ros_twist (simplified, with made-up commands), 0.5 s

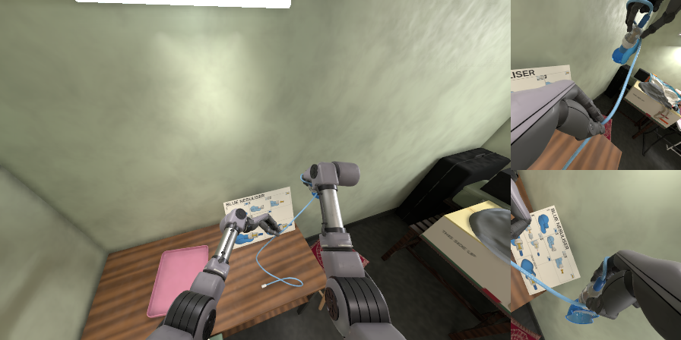R 785 -185 508, 33 -28 -90, 68 73 2, 27, tips 14 29 124, 23 72 125, 5 71 126, -12 43 56, -28 40 51. L 662 -47 329, -27 -81 -53, -96 28 6, 1, tips 15 -36 126, 21 -52 126, 5 -51 127, -11 -47 121, -28 -48 109. Base. Head 6 40. Camera 245 9 1028, 76 8 -64, 10 -99 0

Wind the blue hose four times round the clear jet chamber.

right_twist: {linear: {x: -0.107, y: -0.072, z: -0.044}, angular: {x: -0.22, y: 0.64, z: -0.41}}
right_gripper: {position: 0.013}
right_thumb: {thumb_x: 0.000, thumb_y: 0.000, thumb_z: 0.000}
right_index: {index_x: 0.000, index_y: 0.000, index_z: 0.000}
right_middle: {middle_x: 0.000, middle_y: 0.000, middle_z: 0.000}
right_ring: {ring_x: 0.000, ring_y: 0.000, ring_z: 0.000}
right_little: {little_x: 0.000, little_y: 0.000, little_z: 0.000}
left_twist: {linear: {x: -0.005, y: 0.007, z: -0.021}, angular: {x: 0.17, y: -0.26, z: -0.13}}
left_gripper: {position: 0.000}
left_thumb: {thumb_x: 0.000, thumb_y: 0.000, thumb_z: 0.000}
left_index: {index_x: 0.000, index_y: 0.000, index_z: 0.000}
left_middle: {middle_x: 0.000, middle_y: 0.000, middle_z: 0.000}
left_ring: {ring_x: 0.000, ring_y: 0.000, ring_z: 0.000}
left_little: {little_x: 0.000, little_y: 0.000, little_z: 0.000}
cmd_vel: {linear: {x: 0.000, y: 0.000}, angular: {z: 0.000}}
head: {pan: 0.00, tilt: 0.00}
